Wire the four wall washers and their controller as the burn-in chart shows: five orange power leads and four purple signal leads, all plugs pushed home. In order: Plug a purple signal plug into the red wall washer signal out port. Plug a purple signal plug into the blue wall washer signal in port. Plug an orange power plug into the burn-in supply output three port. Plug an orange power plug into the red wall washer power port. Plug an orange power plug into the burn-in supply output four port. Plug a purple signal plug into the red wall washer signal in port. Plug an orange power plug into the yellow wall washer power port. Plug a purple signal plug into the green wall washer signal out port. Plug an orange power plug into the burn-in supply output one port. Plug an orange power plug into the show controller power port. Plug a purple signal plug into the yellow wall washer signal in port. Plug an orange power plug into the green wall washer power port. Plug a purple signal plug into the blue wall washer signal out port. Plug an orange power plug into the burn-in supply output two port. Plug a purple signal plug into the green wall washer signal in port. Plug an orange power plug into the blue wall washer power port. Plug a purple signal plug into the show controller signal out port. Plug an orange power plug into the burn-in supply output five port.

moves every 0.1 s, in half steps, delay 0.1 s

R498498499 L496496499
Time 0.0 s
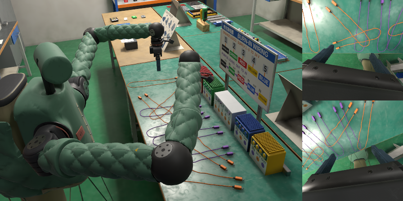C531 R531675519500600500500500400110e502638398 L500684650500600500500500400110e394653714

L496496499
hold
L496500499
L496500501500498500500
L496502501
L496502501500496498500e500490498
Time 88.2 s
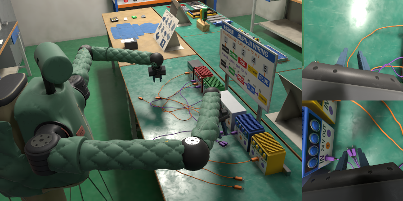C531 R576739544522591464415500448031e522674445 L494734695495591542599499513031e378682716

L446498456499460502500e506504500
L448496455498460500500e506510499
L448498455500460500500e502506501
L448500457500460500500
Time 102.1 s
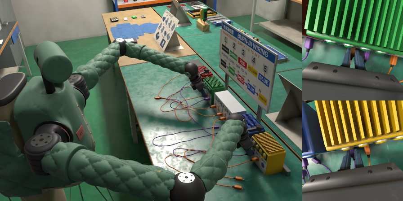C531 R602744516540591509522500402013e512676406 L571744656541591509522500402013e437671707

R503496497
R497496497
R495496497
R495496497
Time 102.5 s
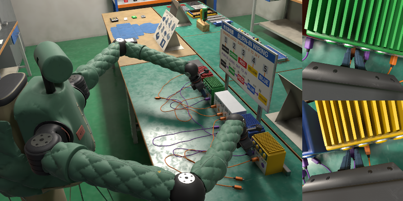C531 R602744517541591509522500402013e512676405 L571744656541591509522500402013e437671707

hold
hold
R495496497500500500518 L498496500500500500518
hold
hold
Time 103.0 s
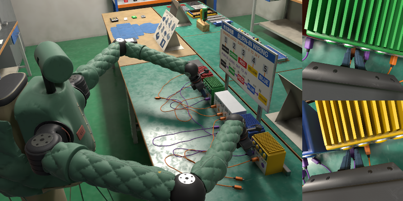C531 R602744516541590510522500402013e512676405 L571744656541591509521500402023e436671707

hold
hold
hold
R496492499 L491486498
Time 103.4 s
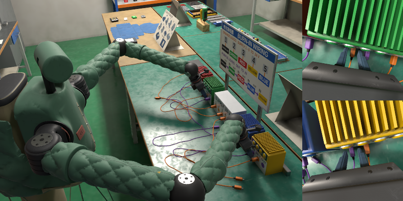C531 R602744516541591510522500402031e512676404 L571744656541591509521500402031e437671707

R491484498 L479466497
R485470500 L470456497500510500500
R480462501500498498500 L470462497500524500500
R476460510500494500500 L473474499500536500500
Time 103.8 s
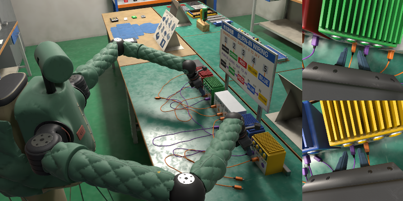C531 R599739517542590510523500403031e511674403 L566738656541591506514500401031e431671709

R474466521500488500500 L474482502500540500500
R477474532500484500500e510490522 L474486502500540500500
R479482538500484500500 L474488502500540500500
R480488542500484500500 L471488501500540500500
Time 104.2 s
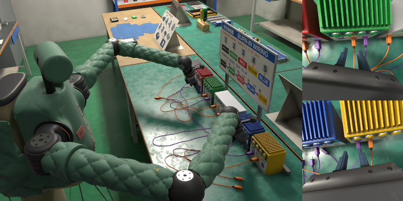C531 R595734523541590513532500405031e511671404 L562735656541591494486500401031e423672711

R480494544500484502500 L470488503500540500500
R483498546500484502500 L471490501500538500500
R484500545500484500500 L470492503500540500500
R484504543500484500500e513510534 L470494503500540500500
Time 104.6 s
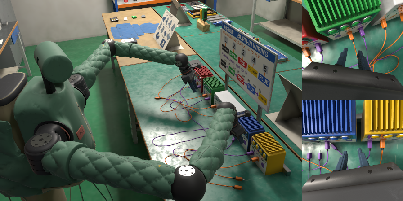C531 R592734532538591518542500409031e514672409 L556734657538591483459500409031e417674713

R483508546502484500500e514512538 L470492503500540500500e490498502
R484510543502484500500 L470494503500540500500
R487508538500486500500 L472490503500540500500
R487516530500490500500 L468500504500540500500
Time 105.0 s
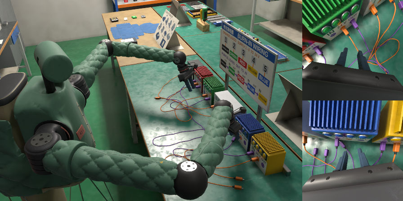C531 R589737541536591522552500415031e515673414 L550734659532591473435500424031e412674714

R490510525500494500500 L470496505500540500500
R493504512 L470496505500540500500
R495500503 L470496503500540500500
L470496503500540500500
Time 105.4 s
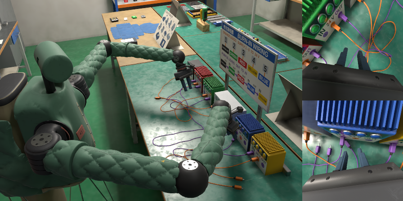C531 R588739545535591523554500416031e516674417 L544734660523591465416501446031e410675714

L470496503500540500500
L472496505500540500500
L470496505500540500500
L470496503500540502500
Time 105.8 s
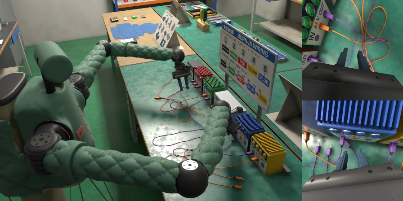C531 R588739545535591523554500416031e516675417 L539734661512591460404501472031e409675715

L470496503500538502500
L472496503500540500500
L470496505500540500500
L470496505500540500500
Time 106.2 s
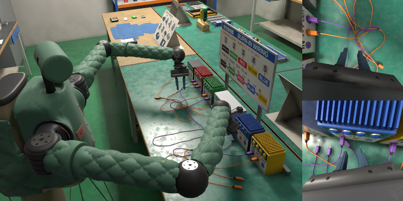C531 R588739545535591523554500416031e516675417 L533734663500591458400500500031e409675715

L470496503500538500500
L470496503500540500500
L472496503500540500500
L472496503500540500500
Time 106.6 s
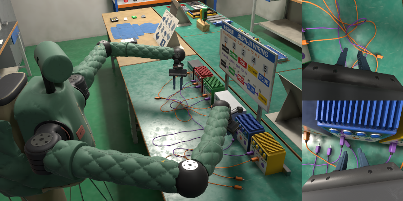C531 R588739545535591523554500416031e516675417 L527734664489591459404501528031e410676715

L470496505500540500500
L468496506502540501500
L470496503502540501500
L470496503500540500500
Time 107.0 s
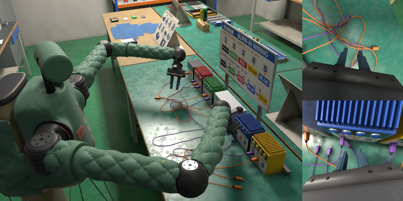C531 R588739545535591523554500416031e516675417 L521734665478591465416500554031e410676714

L470498503500540500500
L470498505500540500500
L472498503500540500500
L472496503500538500500
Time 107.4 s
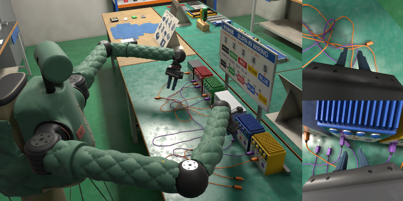C531 R588739545535591523554500416031e516675417 L516734666469591472434501575031e410676714

L470498503500540500500
L470498505500540500500
L470500505500540500500
L470500505502540501500
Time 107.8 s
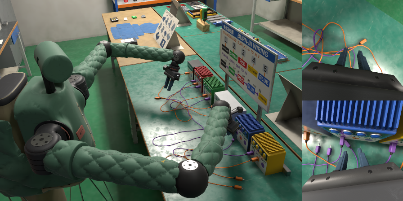C531 R588739545535591523554500416031e516675417 L510734668462591482458501591031e409676715

L470500503502540501500
L470500503500540500500
L470502503500540500500
L470502505500540500500
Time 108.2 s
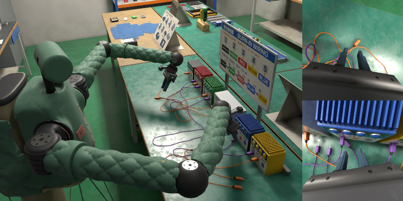C531 R588739545535591523554500416031e516675417 L504735669458591494485500599031e408677715

L472502505500540500500
L472504505500538500500
L474506502500536500500
L474506502500530500500
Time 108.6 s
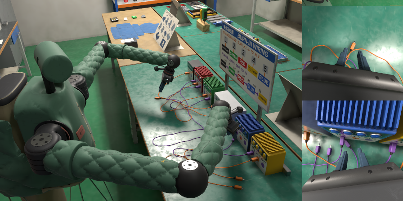C531 R588739545535591523554500416031e516675417 L499737670458591505513500599031e405677715

L476506502500520500500
L480506503500510500500
hold
hold
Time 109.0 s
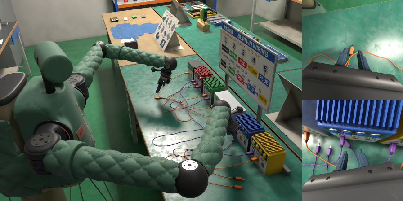C531 R588739545535591523554500416031e516675417 L495739671459591509523501597031e402677716

hold
R498518499
R498540499
R498554499
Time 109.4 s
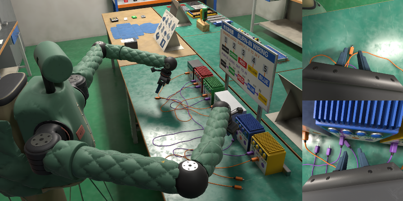C531 R587743545535591523554500416031e516677417 L496739671459591509522501597031e402677715

R500550498
R498538499e503526514
R498524499e503514512
R498512499
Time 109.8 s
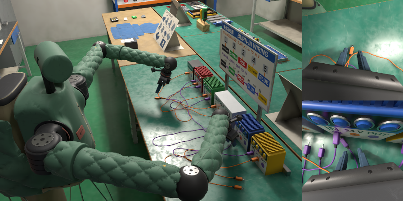C531 R588751545535591523554500416031e517681418 L496739671459591509522501597031e402677715

R498506499
hold
R498498499500500500469
hold
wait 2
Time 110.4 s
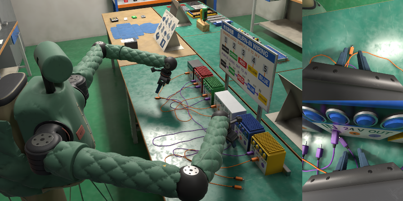C531 R588753545535591523554500416031e517682418 L496739671459591509522501597031e402677716

hold
hold
hold
hold
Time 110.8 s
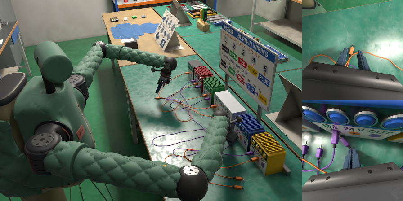C531 R588753545535591523554500416003e517682418 L496739671459591509522501597031e402677716

R495496497
R486496493500506500500
R473494490502510500500
R459494485502516500500
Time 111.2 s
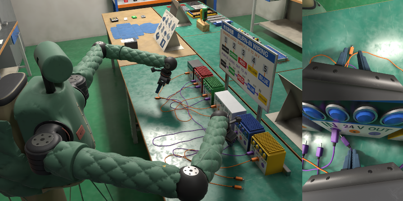C531 R585752544536591522551500414003e516682416 L496739671459591509522501597031e402677715

R450494480500518500500
R445496479500520500500
R450496482500518500500e499496496
R461496485500514500500e500498500 Le514500499
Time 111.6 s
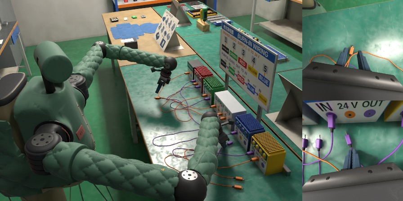C531 R575752540539590517540501408003e515681412 L496739671459591509522501597031e402678716

R473496490498510500528
R486496493
hold
hold
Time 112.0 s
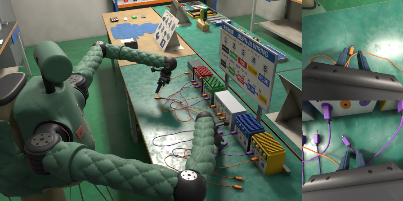C531 R572752539540591515535500406031e514681411 L496739671459591509522501597031e402677715

R498492500
R500474500
R505454503502498500500
R521440509502492500500
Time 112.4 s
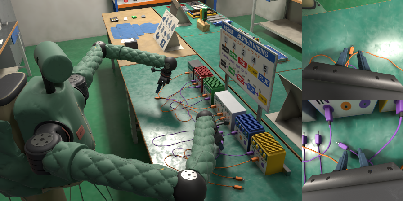C531 R572748540540591515536500407031e514679411 L496739671459591509522501597031e402677715

R537440516500486500500e511476526
R542454518500486500500e512480532 Le514498499
R535470516500490500500
R518488508500494500500
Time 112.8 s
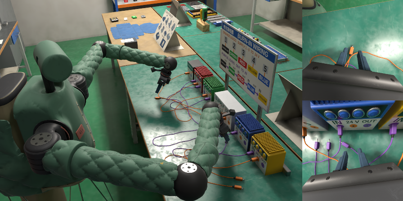C531 R580739543538591519544500410031e516674414 L496739671459591509522501597031e402677715

R507492502
hold
hold
R498496499
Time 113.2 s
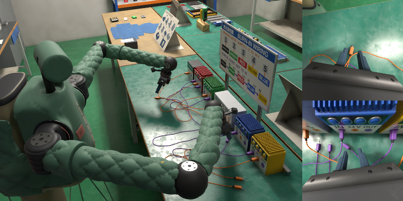C531 R581739544538591519545500411031e516674415 L496739671459591509522501597031e402677715

R498498499500498500496 Le512512499
R500502500500490500500 L498498499
R500508500500484500500 L495502497500502500500
R500508502500480500500 L497500497
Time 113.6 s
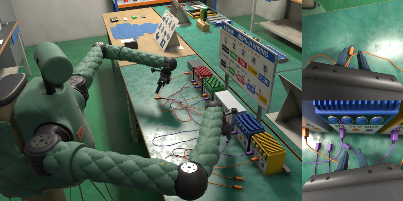C531 R581739544536591521550500413027e516676415 L495739671459591509523501597031e402678716

R499512502500478500500 L495504497502502500500
R499510502502478500500 L495506497502504500500
R499512502502478500500 L495508495500504500500
R499512502500478500500 L495508495500504500500
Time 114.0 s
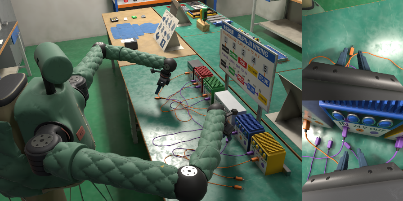C531 R581742545533591527563500422027e515679413 L495741670459591510525500597031e402678716

R500512502500478500500 L495508497500504500500
R501510504500478500500e502516508 L495508497500504500500
R499510502500478500500e502516508 L495508497500504500500
R499508502500478500500e502516510 L495508497500504500500
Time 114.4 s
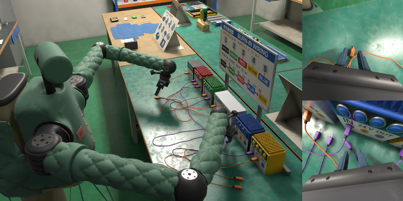C531 R582745546528591531574500433027e515681413 L494743670459591512528500596031e402678716

R499512502500478500500e502520510 L495510497500504500500e512510499
R501512504502478500500e502520510 L497508497500504500500
R499512502502478500500 L497510497
R500508502500478500500 L497506497500502498500
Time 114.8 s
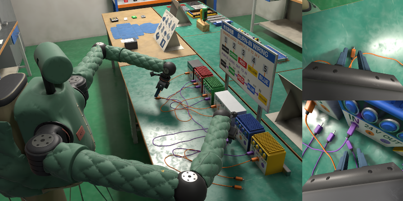C531 R582748547523591535583501444027e515683413 L494746670459591512530500595031e402679715

R499510502500480500500 L495510497
R502512508500486500500 L496512499502502500500
R503514514 L498516499
R506510517 L500514498
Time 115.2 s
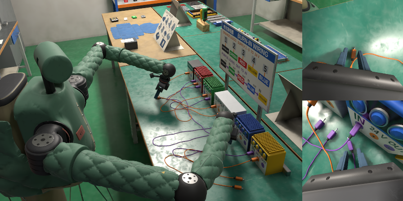C531 R583751548519591538589501454027e515686415 L493749670460591514531500595031e402679715

R506504517 L500510498
R503498514 L498506499
R502496510 L495504497
R501496506
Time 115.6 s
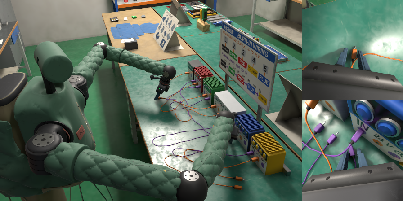C531 R584752552519591538589501454027e516687418 L494751670460591513531500595031e403679715

L498498499
hold
R500496498500500498473 L500496498500500500469
hold
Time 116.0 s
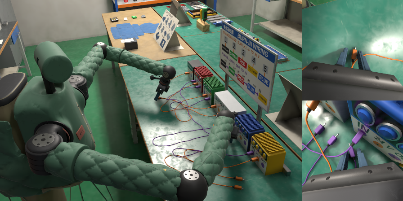C531 R584752552519591538589500454027e517687419 L494752670460591513531500595031e403679715

R498496499
hold
hold
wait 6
R492494485 L475488506
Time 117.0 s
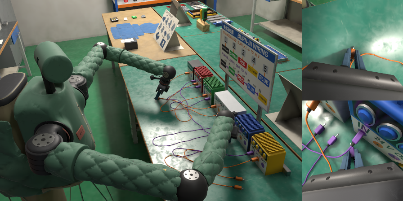C531 R584752552519591537589500454013e517687419 L494752670460591513531500595013e403679715

R487488472e497496486 L456474513500498500500
R482474461e491492471 L451452512500492498500
R482460459e491488471 L467436506500482500500
R488452470500504502500e493484481 L491442496500472500500
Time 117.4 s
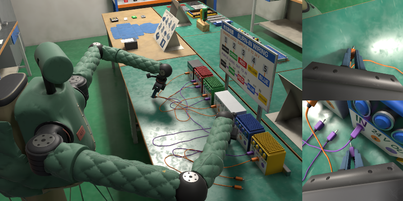C531 R582749547520591537589500454013e514684412 L486745672460591512528500596013e392678716

R494454483500506502500e499480496 L513462486500464502500e524502498
R499462494500512500500 L528474481500460502500
R499476496500518500500 L532482478498460500500
R499480496500522500500 L531484474500460500500
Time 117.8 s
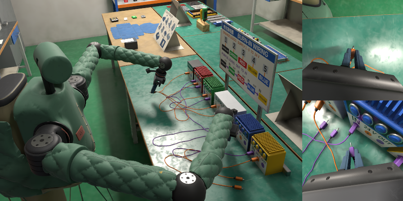C531 R581742543521591537587500450013e514680410 L488739670458591503506500600013e395678716

R500482492500522500500 L530488472500458500500
R500484492500522500500 L532492471500458500500
R502486491500522500500 L532494473500460498500
R502488491500522500500 L533496475500460498500
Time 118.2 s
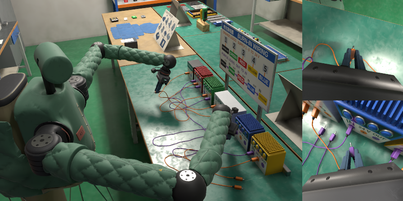C531 R582738543527591533577500436013e514677410 L496737664459590489474500597013e401678716

R503490489500522500500 L535496475500460500500
R503490487500524500500e505494513 L532496473500460500500
R505492486500524498500e503490512 L532496471500460500500
R505492486500522498500 L532496473500458498500e526502498
